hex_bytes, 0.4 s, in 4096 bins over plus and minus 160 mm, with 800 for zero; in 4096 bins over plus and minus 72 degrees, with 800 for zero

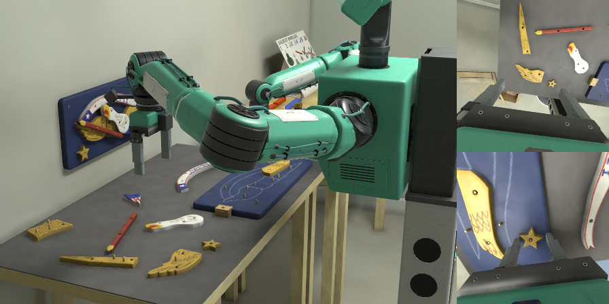R 98 674 2081, 0 100 0, -91 0 42, 52. L -169 466 1388, 0 100 0, 39 0 92, 110. Base. Camera 715, 0 31 95, 100 0 0

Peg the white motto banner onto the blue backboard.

9C19F958D7FF8038429667FC8057FC800800800000800800800
